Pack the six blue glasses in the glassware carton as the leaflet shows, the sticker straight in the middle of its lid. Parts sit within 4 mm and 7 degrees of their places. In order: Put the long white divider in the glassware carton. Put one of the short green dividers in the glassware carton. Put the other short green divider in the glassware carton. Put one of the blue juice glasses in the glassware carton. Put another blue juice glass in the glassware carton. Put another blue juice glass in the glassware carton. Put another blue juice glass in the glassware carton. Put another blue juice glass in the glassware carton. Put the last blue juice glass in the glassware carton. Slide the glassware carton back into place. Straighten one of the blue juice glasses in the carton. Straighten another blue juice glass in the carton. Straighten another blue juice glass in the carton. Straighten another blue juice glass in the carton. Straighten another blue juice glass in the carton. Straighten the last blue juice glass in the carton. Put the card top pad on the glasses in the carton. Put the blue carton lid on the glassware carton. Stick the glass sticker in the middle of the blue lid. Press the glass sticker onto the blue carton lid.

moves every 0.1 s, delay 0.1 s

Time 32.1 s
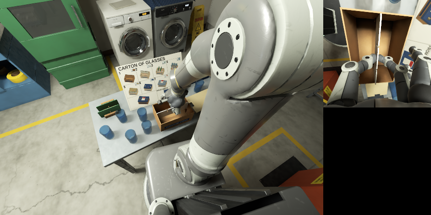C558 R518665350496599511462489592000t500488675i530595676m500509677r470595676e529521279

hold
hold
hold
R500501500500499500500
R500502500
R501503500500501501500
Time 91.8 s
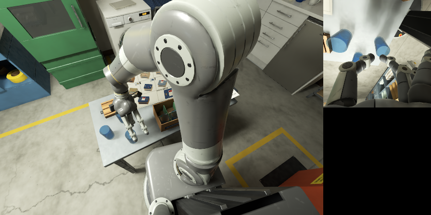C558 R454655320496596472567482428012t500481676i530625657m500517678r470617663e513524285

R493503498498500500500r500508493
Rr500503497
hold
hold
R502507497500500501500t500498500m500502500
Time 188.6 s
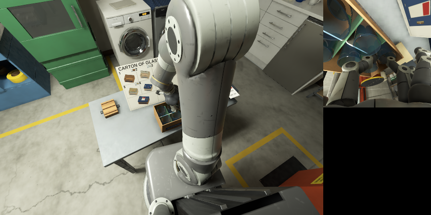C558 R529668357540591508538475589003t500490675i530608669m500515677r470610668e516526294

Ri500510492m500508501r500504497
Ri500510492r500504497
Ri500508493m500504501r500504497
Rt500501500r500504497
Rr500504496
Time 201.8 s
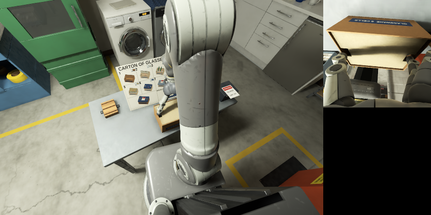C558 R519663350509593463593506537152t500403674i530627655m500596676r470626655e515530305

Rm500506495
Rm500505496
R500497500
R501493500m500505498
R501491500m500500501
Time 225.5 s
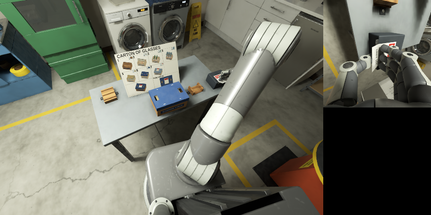C558 R615671412481587546467450580010t500483676i530517678m500517678r470517678e571551326

R500498498t500506500i500494500m500494500r500494500
R500499497i500494500m500494500r500494500
R501500497t500502499i500499499m500499499r500499499
R501500497t500505497i500498498m500497498r500498498
R501500497t500509495i500497498m500495497r500497498
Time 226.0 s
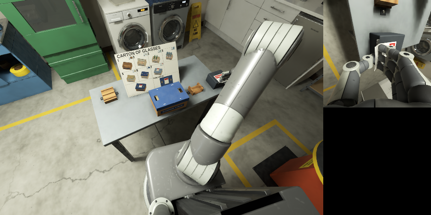C558 R616670411481587546467450580001t500488677i530511679m500512679r470511679e571550325

Rt500510495i500496498m500492497r500496498
Rr500495499
Rt500507497i500496499
Rt500505498
Rt500505498
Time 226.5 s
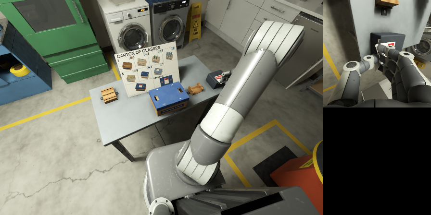C558 R616670410481587546467450580000t500493674i530507676m500512678r470507677e571550325

hold
R500499500m500492498
R499495502m500492497
R498490503i500499500
R498488504t500506498m500492497
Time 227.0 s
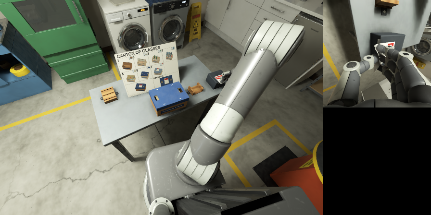C558 R616669410481587546467450580000t500492675i530506676m500512678r470506677e571550325

R497488506
R497487507
R497485508m500491497r500499500
R496484509i500499500e492498502
R495483511e491498503
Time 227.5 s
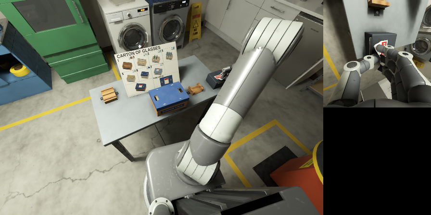C558 R615662414481587546467450580000t500493675i530505676m500512679r470506677e568548324

R495481513
R495478514
R495476514
R493474514
R491473513m500490496
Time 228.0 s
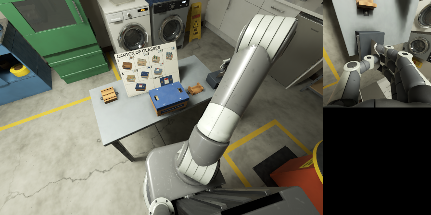C558 R612651421481587546467450580000t500493675i530505676m500512679r470505677e563547325

R487473511
R472477508499500500500
R458483503498500499500
R450487497497500499500
R449489491497500499500
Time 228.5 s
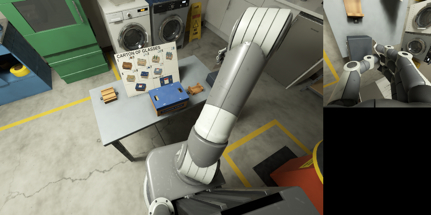C558 R599638426482587545467451581000t500493675i530505676m500512679r470505677e555541322

R450492486497500499500
R450494482497500499500
R451496478497500499500
R452498476497499499500
R453499474497499499500
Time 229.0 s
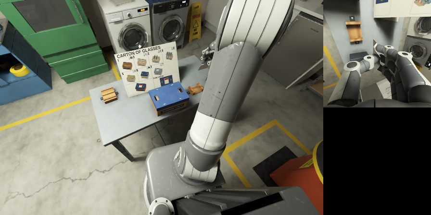C558 R572634417484590541467456584000t500493675i530505676m500512679r470505677e541531310

R454500474496500499500
R454500473496500499500
R453501474497500499500
R453501475497500500500
R453502475496500500500
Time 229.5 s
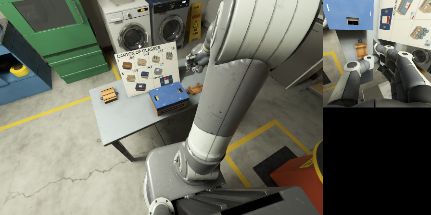C558 R546634403486592536465461586000t500493675i530505676m500512679r470505677e533524293

R453503476496500499500m500489495
R452503477497500499500
R453504479497500499500
R457505481497500499500
R466504486
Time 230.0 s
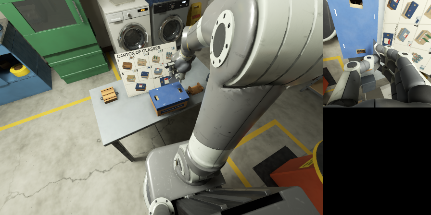C558 R520636390488594531465467588000t500493675i530505676m500511678r470505677e530522282

R476503490498500500500
R488501495
R496500499
hold
hold
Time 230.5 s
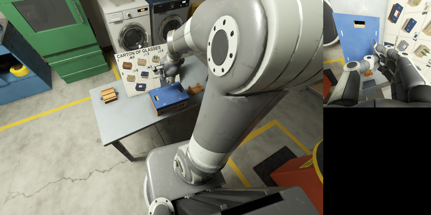C558 R509637385489595529465469588000t500493675i530505676m500511678r470505677e529522280

R500508501501499501500
R499516501
R501517497502499501500
R503513492
R505510488502500500500
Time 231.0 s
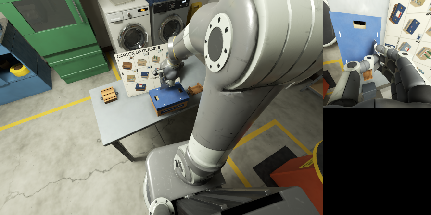C558 R509643384487594530464467587000t500493675i530505676m500511678r470505677e528522282

R505510488
R505511487t500505498m500488495
R506511486
R506511487
R505511489
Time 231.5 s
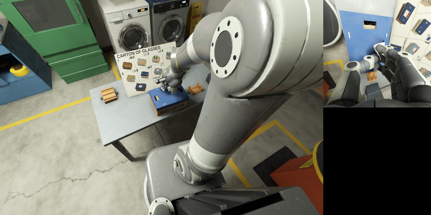C558 R512649377487594532464466587000t500493675i530505676m500511678r470505677e529521279

R504510490
R503507492
R502503496
hold
hold
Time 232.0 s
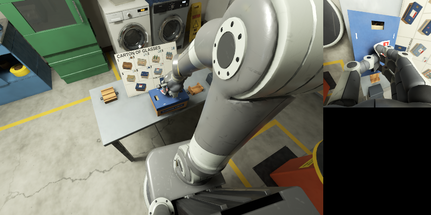C558 R513652373487594532464466587000t500492675i530505676m500511678r470505677e530521278

R499500501
R499500503
hold
hold
hold
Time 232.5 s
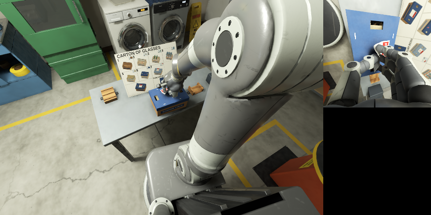C558 R513653374487594531464466587000t500492675i530505676m500511678r470505677e530521279

R500501501498500500500
R499503501494500498500
R499504502491500496500
R499505502488499495500
R499505502485499494500
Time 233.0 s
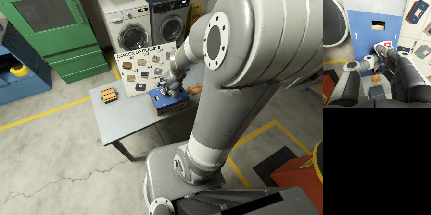C558 R513654374491597522463476590000t500492675i530505676m500511678r470505677e528522284

R499506503484500493500
R499506503484501493500
R499507503483500493500e481514536
R499507503485500494500e481515534
R499507503487500495500
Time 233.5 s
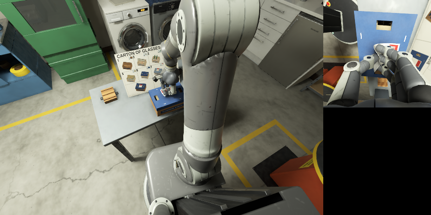C558 R513657375503600491462509592000t500492675i530505676m500511678r470505677e520527301

R500505501490500496500
R499504501493500497500
R499503500496500498500
R500503500
hold
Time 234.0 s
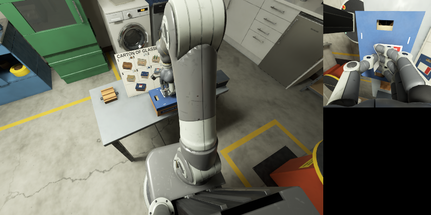C558 R513659375509597477463524590000t500491676i530505676m500510678r470505677e515533312

hold
hold
Rt500496499i500505501m500499500r500505501
Rm500499500
Rt500492502i500505501m500501500r500505501
